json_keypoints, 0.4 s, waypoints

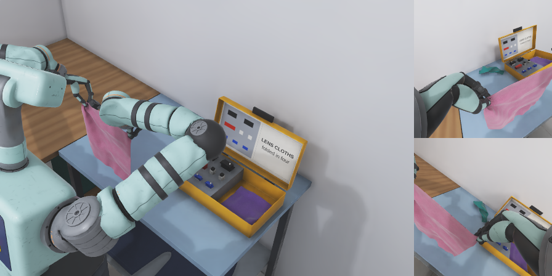R 406 29 1063, -7 26 -96, 100 2 -6, 0, tips 11 41 104, 19 41 105, 4 39 105. L 414 244 1059, -9 -50 -86, -100 4 7, 0, tips 12 -36 103, 19 -44 105, 4 -43 103. Base. Camera -219 -754 1910, 60 47 -65, 65 -76 6
{"right": {"points": [413.8, -2.4, 1178.3, 395.7, 28.6, 1063.3, 415.6, 29.0, 1062.0], "thumb": [11.5, 40.7, 104.2], "index": [18.8, 41.2, 105.2], "middle": [3.7, 38.9, 105.1]}, "left": {"points": [424.1, 303.9, 1162.5, 403.9, 244.6, 1059.7, 423.8, 243.8, 1058.2], "thumb": [12.3, -35.5, 102.6], "index": [18.7, -43.8, 104.7], "middle": [3.5, -43.0, 103.4]}, "base": [0.0, 0.0, 0.000]}

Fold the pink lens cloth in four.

{"right": {"points": [399.2, -2.8, 1177.0, 362.6, 27.0, 1066.3, 382.1, 28.1, 1061.9], "thumb": [15.0, 61.4, 95.3], "index": [15.6, 26.0, 98.3], "middle": [4.2, 32.4, 101.6]}, "left": {"points": [409.8, 298.8, 1160.2, 366.2, 242.2, 1063.2, 385.4, 239.5, 1058.3], "thumb": [14.6, -50.4, 95.9], "index": [16.7, -32.9, 99.4], "middle": [4.1, -40.4, 101.6]}, "base": [0.0, 0.1, 0.000]}
